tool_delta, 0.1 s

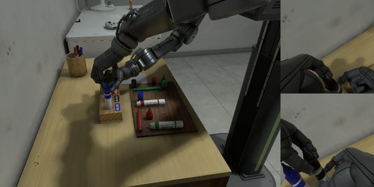R -115 366 603, -21 33 -92, -97 0 22, 7, tips 16 26 105, 16 53 105, 6 37 53, -9 36 47, -18 35 43. L -116 322 595, -4 99 14, 97 0 25, 25, tips 13 -20 104, 20 -59 105, 6 -58 105, -9 -34 56, -18 -34 50. Base. Camera 1195, -1 54 84, 100 1 0

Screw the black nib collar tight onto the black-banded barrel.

R500500500500500500493t502519494i500481492m500500500r500500500l501499501 L500500500500499501491t500495500i500505500m500505500l500501501 B500500500
